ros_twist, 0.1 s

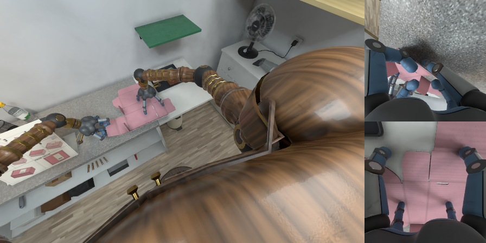R 768 -118 18, 0 0 -100, -72 70 0, 195, tips 0 -110 179, 110 0 179, 0 110 179, -110 0 179. L 693 254 31, -1 -48 -87, 4 87 -48, 15, tips 0 0 179, 34 0 132, 0 -34 132, -34 0 132. Base. Camera 93 -30 849, 40 -24 -88, -51 -86 0

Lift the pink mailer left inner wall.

right_twist: {linear: {x: 0.000, y: 0.000, z: 0.000}, angular: {x: 0.00, y: 0.00, z: 0.00}}
right_gripper: {position: 0.185}
right_thumb: {thumb_x: 0.000, thumb_y: 0.000, thumb_z: 0.000}
right_index: {index_x: 0.000, index_y: 0.000, index_z: 0.000}
right_middle: {middle_x: 0.000, middle_y: 0.000, middle_z: 0.000}
right_ring: {ring_x: 0.000, ring_y: 0.000, ring_z: 0.000}
left_twist: {linear: {x: -0.003, y: -0.111, z: 0.161}, angular: {x: 0.25, y: 0.00, z: 0.00}}
left_gripper: {position: 0.014}
left_thumb: {thumb_x: 0.000, thumb_y: 0.000, thumb_z: 0.000}
left_index: {index_x: 0.000, index_y: 0.000, index_z: 0.000}
left_middle: {middle_x: 0.000, middle_y: 0.000, middle_z: 0.000}
left_ring: {ring_x: 0.000, ring_y: 0.000, ring_z: 0.000}
cmd_vel: {linear: {x: 0.000, y: 0.000}, angular: {z: 0.00}}
